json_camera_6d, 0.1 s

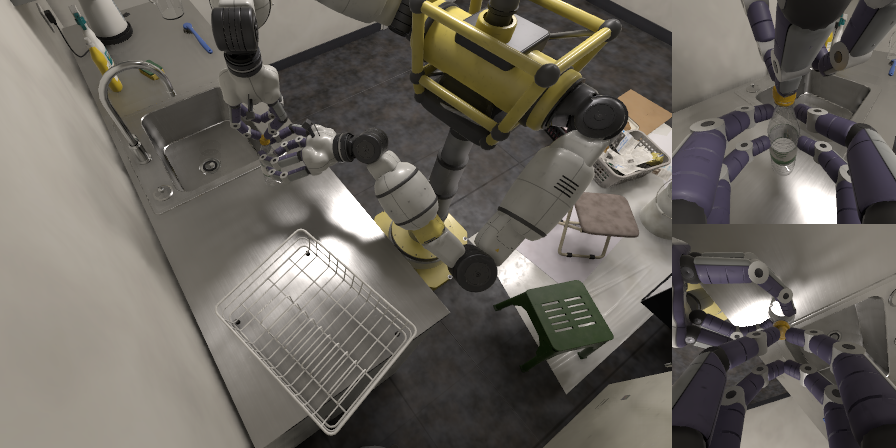R -226 -298 1092, -3 36 93, -99 10 -7, 7, tips 32 -18 233, 29 15 235, -29 9 233, -29 -9 232. L -206 -223 1160, -90 -1 43, 25 -83 50, 28, tips 30 26 233, 29 -27 233, -29 -34 233, -29 35 234. Camera 1024, 0 -52 -86
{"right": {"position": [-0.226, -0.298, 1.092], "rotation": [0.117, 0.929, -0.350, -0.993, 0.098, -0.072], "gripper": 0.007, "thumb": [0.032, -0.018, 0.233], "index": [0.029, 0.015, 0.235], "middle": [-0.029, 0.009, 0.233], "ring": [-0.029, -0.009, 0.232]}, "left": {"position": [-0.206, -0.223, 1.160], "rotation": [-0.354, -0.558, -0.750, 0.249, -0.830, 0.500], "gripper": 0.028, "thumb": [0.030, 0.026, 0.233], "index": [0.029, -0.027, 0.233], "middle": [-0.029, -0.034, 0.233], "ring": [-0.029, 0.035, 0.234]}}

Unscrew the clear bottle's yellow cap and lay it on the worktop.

{"right": {"position": [-0.234, -0.288, 1.106], "rotation": [0.419, 0.871, -0.258, -0.903, 0.369, -0.219], "gripper": 0.000, "thumb": [0.029, 0.014, 0.218], "index": [0.029, -0.032, 0.208], "middle": [-0.029, -0.031, 0.208], "ring": [-0.029, 0.031, 0.208]}, "left": {"position": [-0.208, -0.226, 1.161], "rotation": [-0.343, -0.567, -0.748, 0.269, -0.823, 0.501], "gripper": 0.013, "thumb": [0.029, 0.006, 0.225], "index": [0.029, 0.004, 0.220], "middle": [-0.029, -0.004, 0.222], "ring": [-0.029, 0.004, 0.223]}}
